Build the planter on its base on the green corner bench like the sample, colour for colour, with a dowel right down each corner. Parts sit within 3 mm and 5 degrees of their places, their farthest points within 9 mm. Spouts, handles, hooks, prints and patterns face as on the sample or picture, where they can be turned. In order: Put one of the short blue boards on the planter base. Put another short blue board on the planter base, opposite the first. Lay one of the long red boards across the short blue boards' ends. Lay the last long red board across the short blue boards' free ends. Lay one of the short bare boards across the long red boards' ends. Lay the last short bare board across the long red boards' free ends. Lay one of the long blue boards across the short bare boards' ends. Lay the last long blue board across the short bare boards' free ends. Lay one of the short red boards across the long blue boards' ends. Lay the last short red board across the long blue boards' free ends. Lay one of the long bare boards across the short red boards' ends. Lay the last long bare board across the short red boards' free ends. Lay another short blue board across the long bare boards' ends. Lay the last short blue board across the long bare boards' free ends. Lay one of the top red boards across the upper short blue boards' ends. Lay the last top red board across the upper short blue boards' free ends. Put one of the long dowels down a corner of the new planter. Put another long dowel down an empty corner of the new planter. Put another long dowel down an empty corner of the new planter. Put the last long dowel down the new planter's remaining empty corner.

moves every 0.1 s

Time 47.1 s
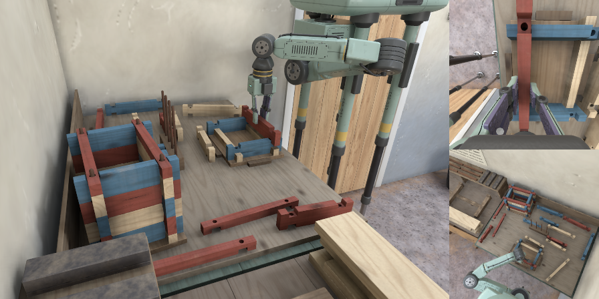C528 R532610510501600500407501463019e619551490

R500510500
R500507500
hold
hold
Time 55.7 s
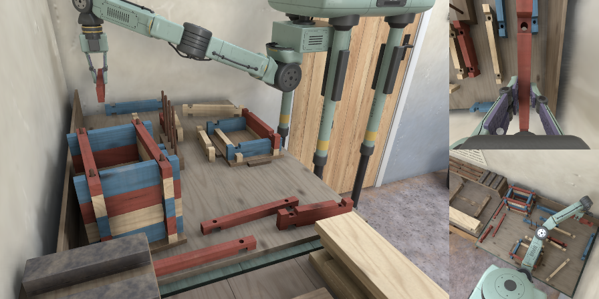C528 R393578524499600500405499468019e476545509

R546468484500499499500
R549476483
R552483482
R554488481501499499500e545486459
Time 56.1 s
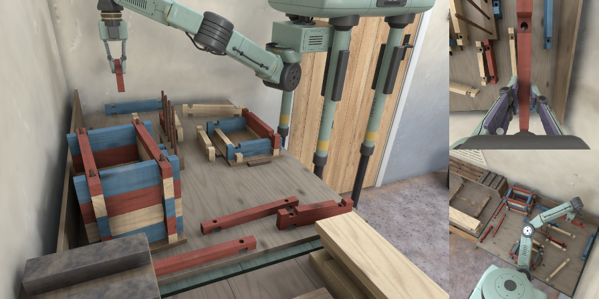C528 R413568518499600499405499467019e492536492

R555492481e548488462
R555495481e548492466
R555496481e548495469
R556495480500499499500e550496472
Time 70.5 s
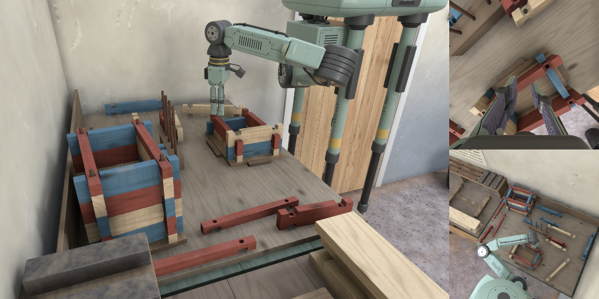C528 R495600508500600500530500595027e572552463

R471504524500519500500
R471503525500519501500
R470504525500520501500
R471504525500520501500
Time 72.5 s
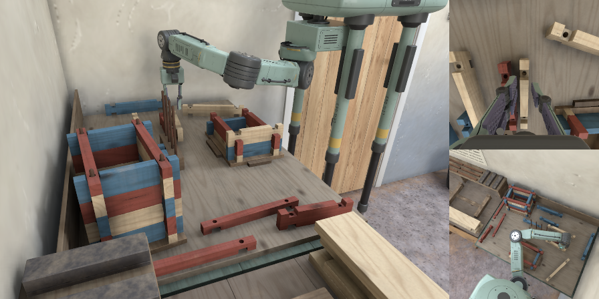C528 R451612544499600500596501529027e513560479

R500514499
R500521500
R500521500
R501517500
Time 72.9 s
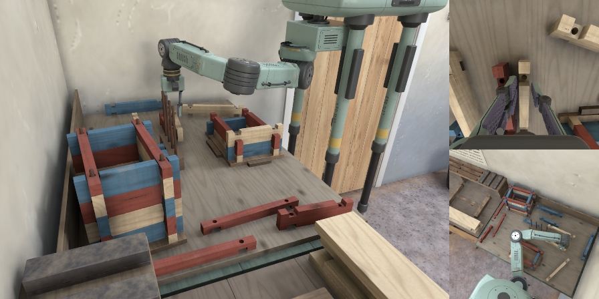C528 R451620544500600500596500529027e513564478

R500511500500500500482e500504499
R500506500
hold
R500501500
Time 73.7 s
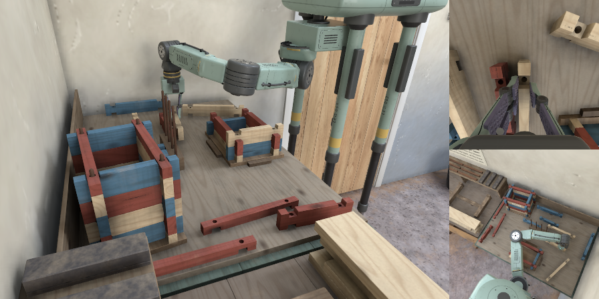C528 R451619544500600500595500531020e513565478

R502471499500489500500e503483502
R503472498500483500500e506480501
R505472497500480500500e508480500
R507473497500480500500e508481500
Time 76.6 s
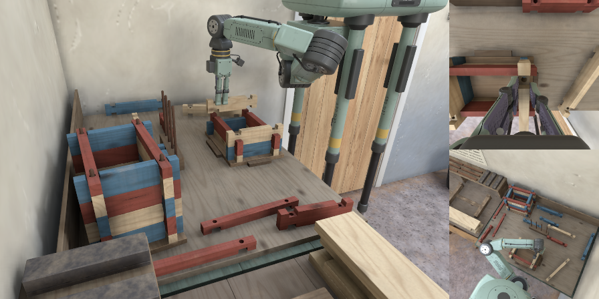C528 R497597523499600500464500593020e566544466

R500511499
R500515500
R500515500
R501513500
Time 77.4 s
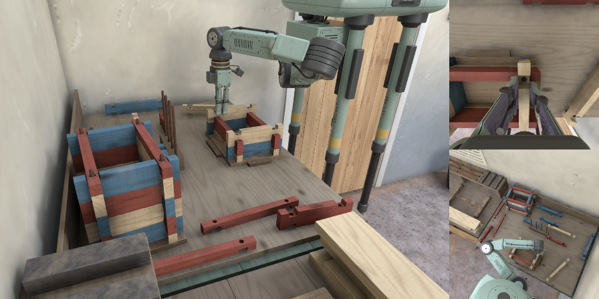C528 R497606523500600500463500593020e565548464

R500501500
hold
hold
R500501500500500500510
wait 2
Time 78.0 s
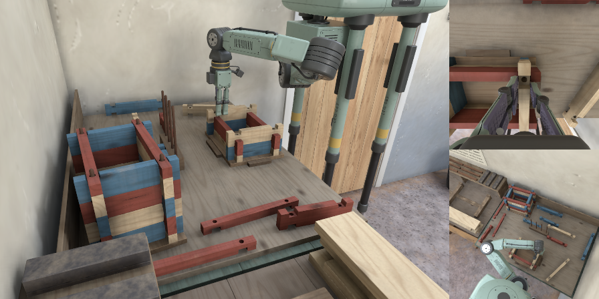C528 R497607523500600500463500593025e565548464

hold
hold
hold
R500493500500500500510e500493504
R500483500
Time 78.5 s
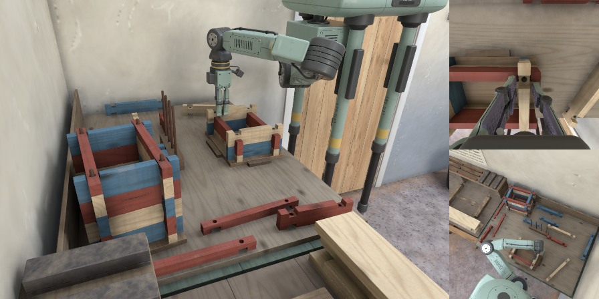C528 R497606523500600500463500593030e565547465

R491476505e486497502
R475478515e461502502
R461486525
R455493529
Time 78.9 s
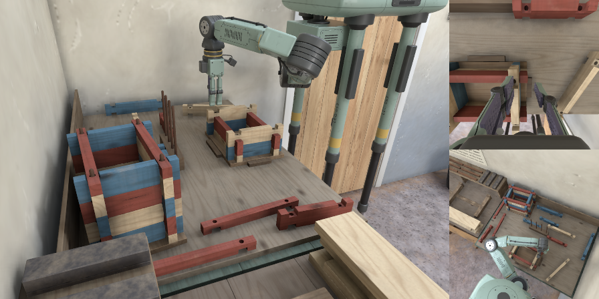C528 R488597528500600500463500593040e553546466

R453496531501500501500e439505515
R453499530e442512516
R452502530502500501500e447507521
R452502531e452499526
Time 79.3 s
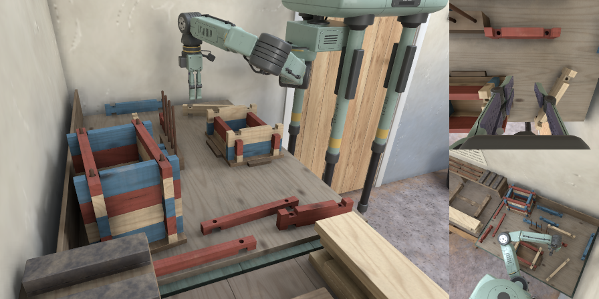C528 R471597539500600501464499593040e529547474

R452501531501500501500e455499528
R453502530501500502500e458501529
R453502530e461502531
R452502530502500502500e462503534
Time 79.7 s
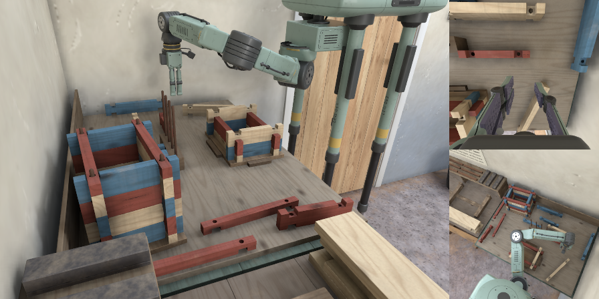C528 R449597553500600502464498593040e511547486

R452503531e464505536
R452503530e465506538
R452504530501501502500e467506541
R451505530
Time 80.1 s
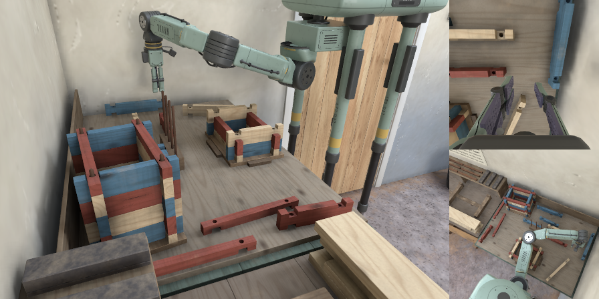C528 R429598565500600504464496593040e496549502

R453509529501500502500
R453512530
R458517526501500501500
R464521522
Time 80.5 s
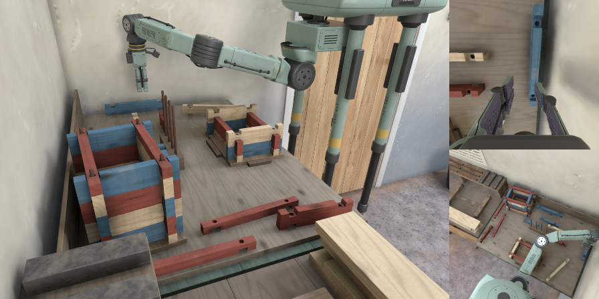C528 R411602577499600506464494593040e484555522

R474524515501500502500e489514526
R485522508e494510512
R493515502e498506502
R497508500e499503500
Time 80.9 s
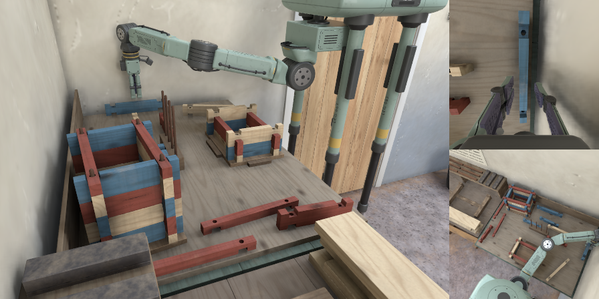C528 R403611581498600506464493593040e481560529

hold
hold
hold
R501507500
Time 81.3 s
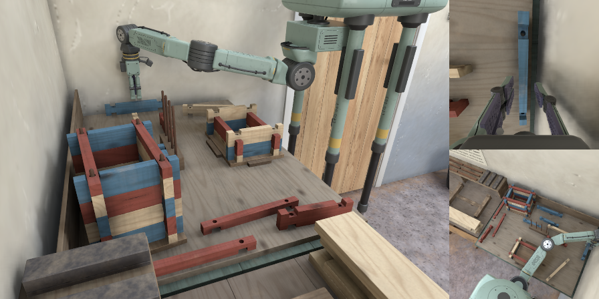C528 R403611581498600506465493593040e481560529

R501515501500501500500
R501521500
R500521500
R500517500
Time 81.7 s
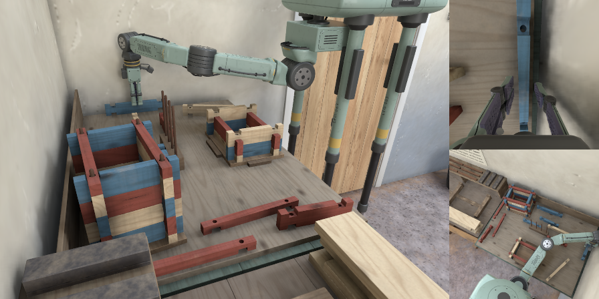C528 R403620582498600506465493594040e480564528

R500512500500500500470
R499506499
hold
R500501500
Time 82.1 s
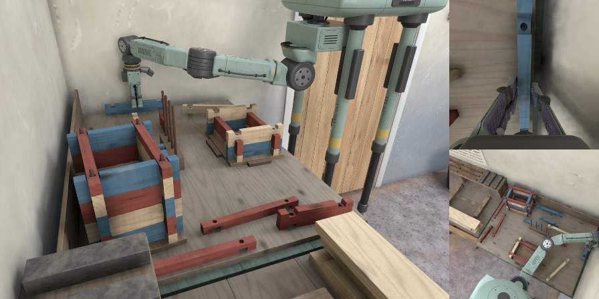C528 R403622581498600506465493594021e480566528

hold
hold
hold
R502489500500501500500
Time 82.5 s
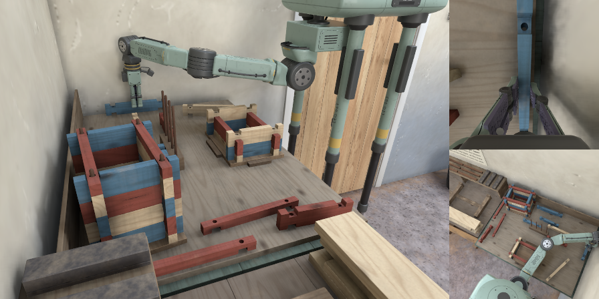C528 R403622581498600506465493594020e480566527

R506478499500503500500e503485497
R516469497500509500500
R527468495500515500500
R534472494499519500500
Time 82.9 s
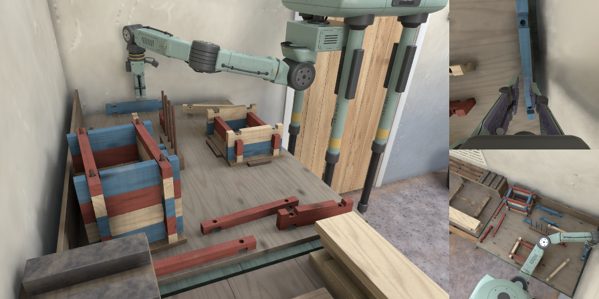C528 R409611580498600506476493597020e483559522

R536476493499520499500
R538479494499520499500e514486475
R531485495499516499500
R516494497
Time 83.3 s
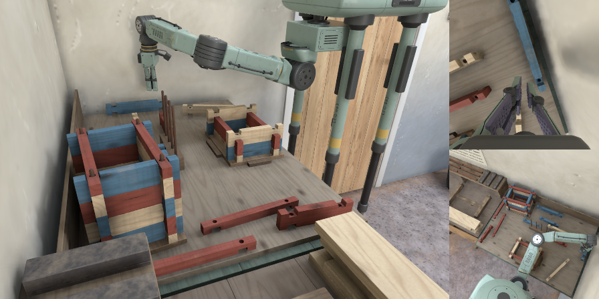C528 R424603578499600505502495600010e488554512

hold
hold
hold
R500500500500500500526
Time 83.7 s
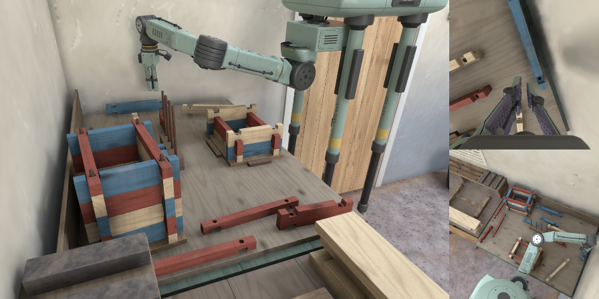C528 R425603578500600505504495600010e489554512

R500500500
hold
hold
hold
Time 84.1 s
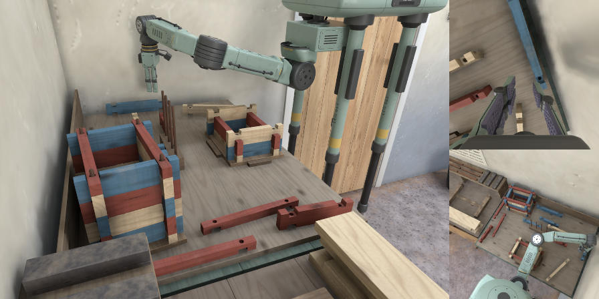C528 R425603578500600505504495600033e489554512

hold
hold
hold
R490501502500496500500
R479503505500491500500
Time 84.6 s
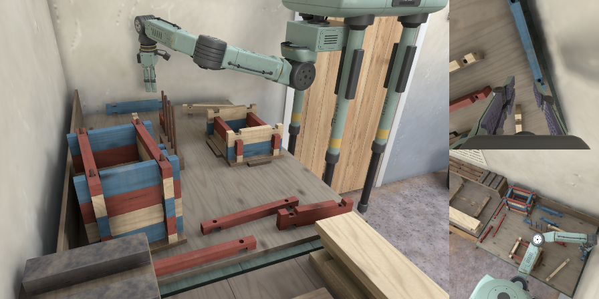C528 R422603578500600505500495600036e488554513

R469505507499486500500
R465507507499483500500
R465510507499482500500
R469515507499483500503
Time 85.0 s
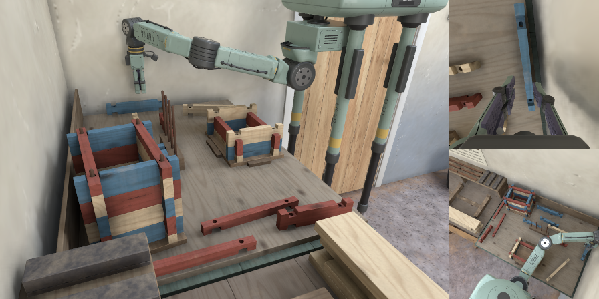C528 R409606581500600504477496597036e482557525

R479517504499488500500e493508522
R489516502500492501500e496505509
R496510500500496501500
hold
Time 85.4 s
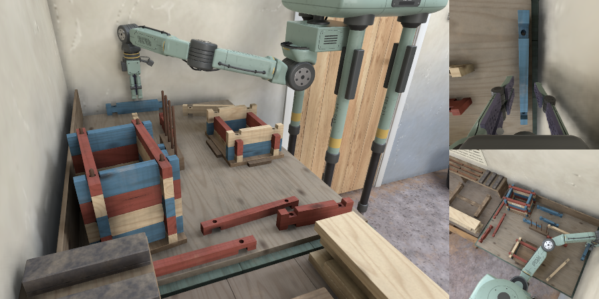C528 R404612582499600503468497595039e480560531

hold
hold
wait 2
R500507500
R500515500
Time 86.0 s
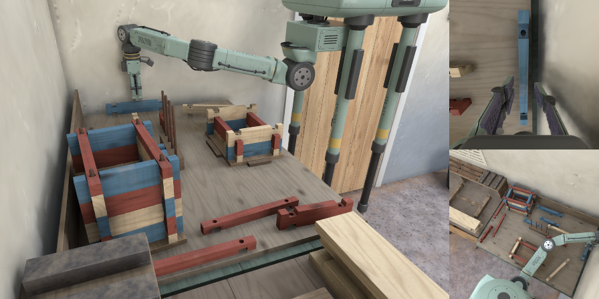C528 R404612582499600503468496595039e480560531

R500521500500499500500
R500521500
R500516500
R500512500500500500471
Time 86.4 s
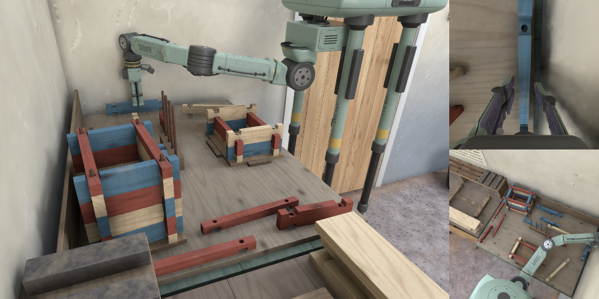C528 R404620582499600503467497594039e480564529

R500506500
R500503500
hold
hold
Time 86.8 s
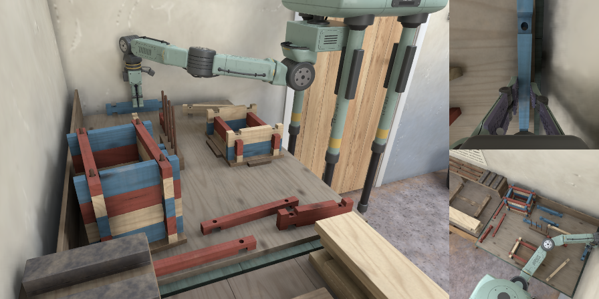C528 R404622582499600503467497594020e480565529

hold
R502489500500501500500
R505477499500503500500e503485498
R515469497500509500500
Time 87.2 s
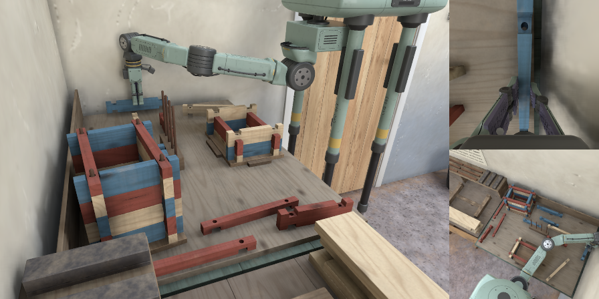C528 R405618582499600503469497595020e480563529

R526469495500515500500
R534472494500519500500
R537475493500520499500
R538479493499520499500e514485474
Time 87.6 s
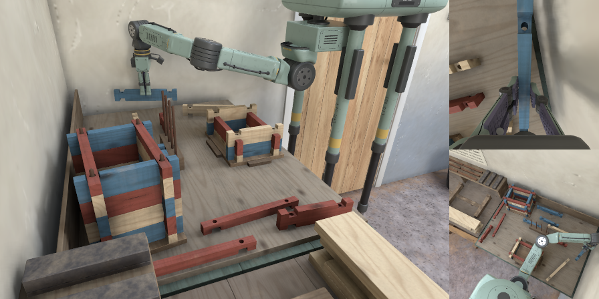C528 R417606580499600503492497600020e485556518

R539481493499520499500e515485475
R540483493499520499500
R540484492500520499500
R541485492500520499500
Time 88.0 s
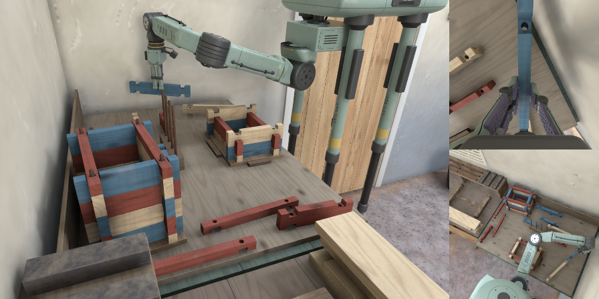C528 R433599577500600502520498598020e492551507

R541486493500519499500e516493478
R541486493499519499500e516492480
R541486493499520499500e516494480
R541486492499520500500e516497480
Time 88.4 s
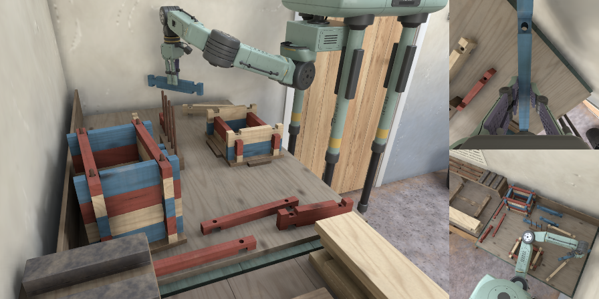C528 R450594574500600501546499589020e499549498

R540487492500520500500e515499482
R541487492500520499500e515499483
R541487493500520499500
R542487493499520499500
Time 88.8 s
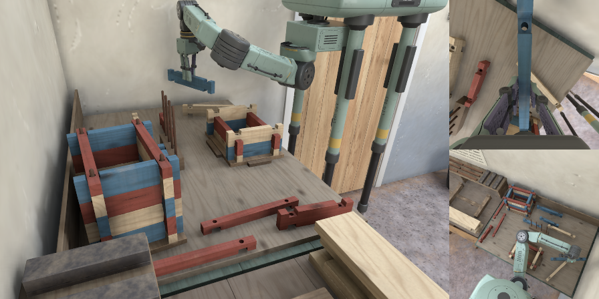C528 R467588571500600501569499573020e505548491

R541488492499520500500
R541489493500519499500
R541490493500519499500e512503487
R541492492500518500500e516498487
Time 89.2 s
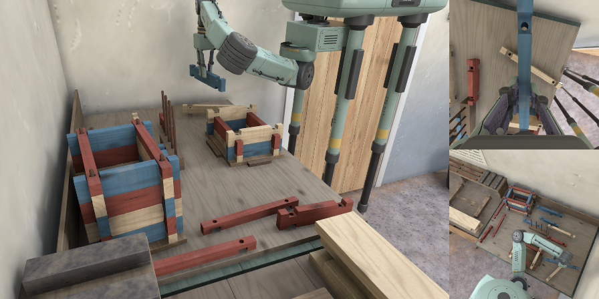C528 R484584568500600501586500551020e510550486

R539495493499516500500e521489487
R530501495500510499500e518491489
R519506497500505499500
R509506498
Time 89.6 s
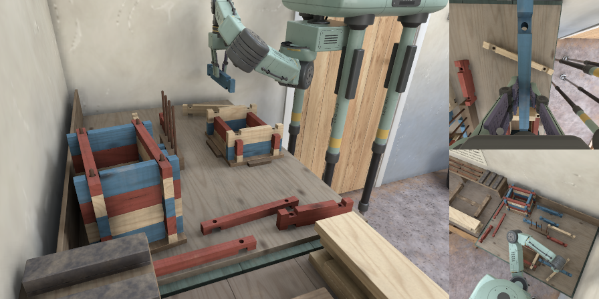C528 R495583566499600500593500538020e517547481

hold
hold
hold
hold
B501503500
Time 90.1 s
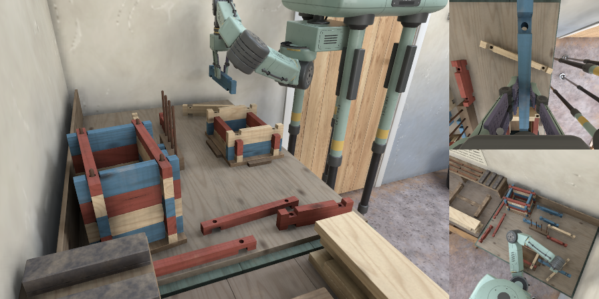C528 R497585566500600500593500537020e517548481

B503508500
B505515500
B506521500
B508526500
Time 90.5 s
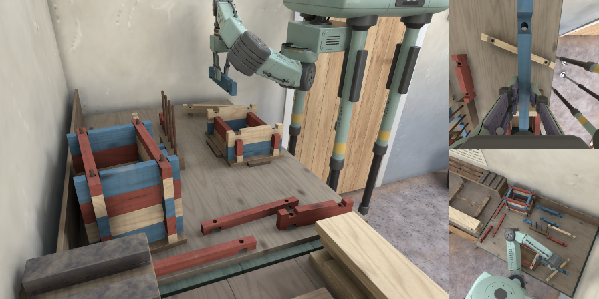C528 R497585559500600500593500537020e517548475

B510531500
B511536500
R500500499 B512539500
B513541500
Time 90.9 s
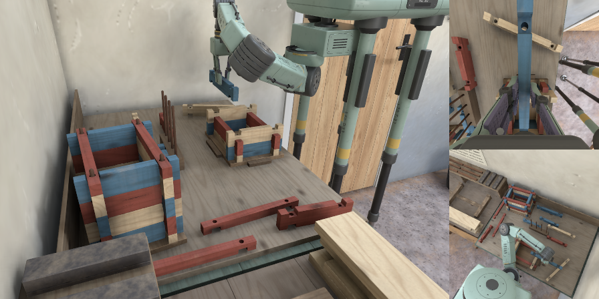C528 R499585543500600500593500537020e518548461

B514543500
B514543500
B514545500
B514544500
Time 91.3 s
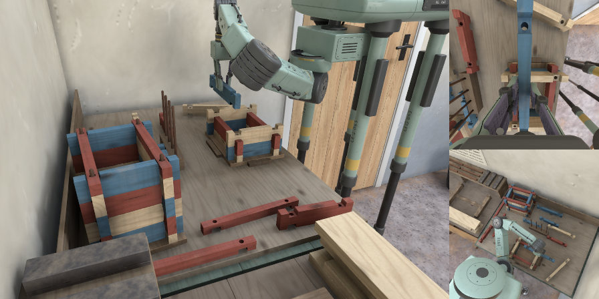C528 R500585524500600500593500537020e520548442

B513542500
B512539500
B511535500
B510531500
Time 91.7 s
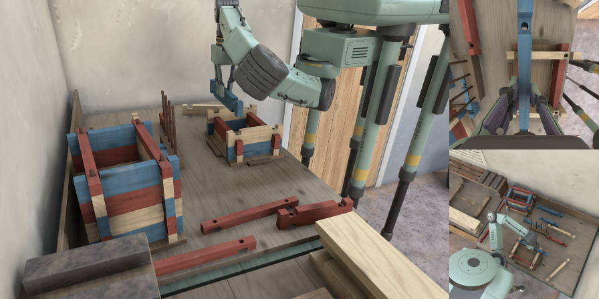C528 R501585508500600500593500537020e521548425

B509526500
B507521500
B505516500
B502510500
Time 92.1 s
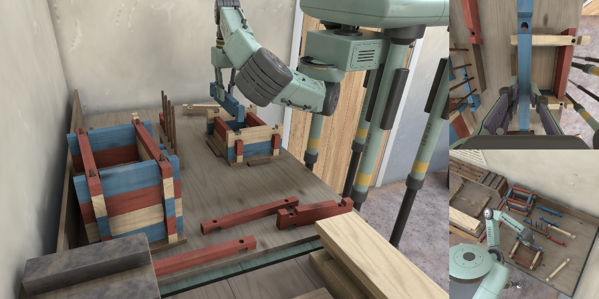C528 R502585499500600501593500537020e522548415

hold
hold
hold
hold
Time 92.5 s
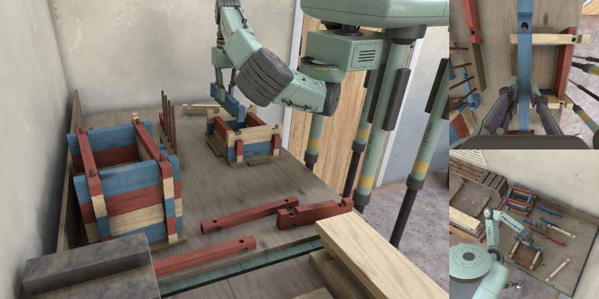C528 R502585499500600500593500537020e522548414

hold
R500506498
R499513497
R499515497
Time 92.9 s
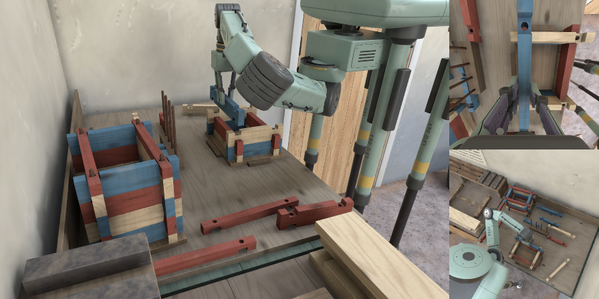C528 R502588498500600500593500537020e522549413

R500513499
R500508500
hold
hold
hold
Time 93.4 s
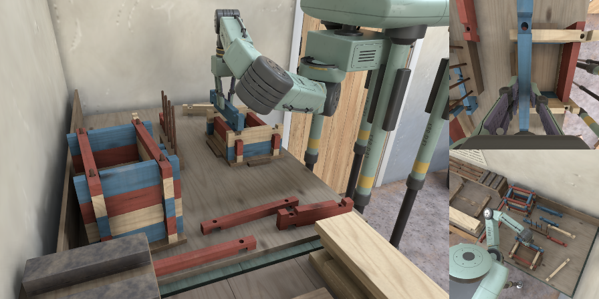C528 R502591498500600500593500537020e522551412

R500505500500500499500
R500511499500500498500
R500515499
R500515499
